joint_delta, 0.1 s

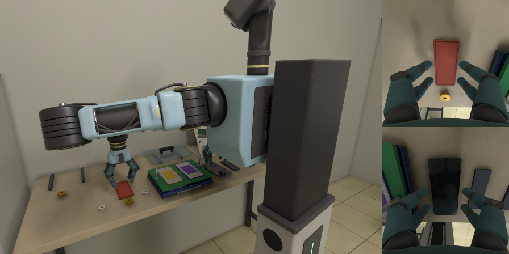R joints 72 40 -94 130 -111 87 5, 313 -86 852, 0 0 -100, -8 -100 0, 62, tips 19 -39 131, 19 39 131, -19 39 131, -19 -39 131. L joints 77 73 -94 113 -100 76 -55, 417 320 845, 0 0 -100, -10 -99 0, 49, tips 19 33 131, 19 -33 131, -19 -33 131, -19 32 131. Torso joints 682. Base. Camera -348 529 1267, 78 -56 -27, -59 -81 -1

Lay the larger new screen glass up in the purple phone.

R497499497496495497499500t500500500i500500500m500500500r500500500 L500500500500500500500501t500499500i500500500m500500500r500500500 B500500500
